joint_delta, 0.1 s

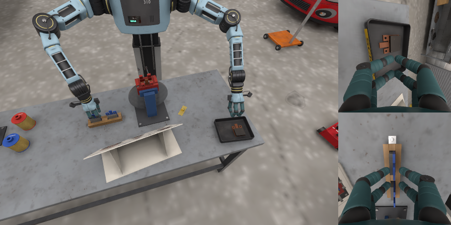R joints 90 49 -124 83 -85 56 22, 499 -315 90, 0 0 -100, -98 -18 0, 17, tips 19 -17 131, 19 17 131, -19 17 131, -19 -17 131. L joints 63 66 -95 69 -100 19 13, 592 495 98, 64 2 -77, 77 2 64, 0, tips 19 8 128, 19 -9 127, -19 -6 127, -19 6 127. Torso joints 767. Base. Camera 1059 50 883, -55 6 -83, 10 99 1

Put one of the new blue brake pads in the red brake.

R500499500499500500499500t500500499i500500500m500500500r500500500 L546552504668335621696514t500507503i500493504m500492504r500510503 B500500500
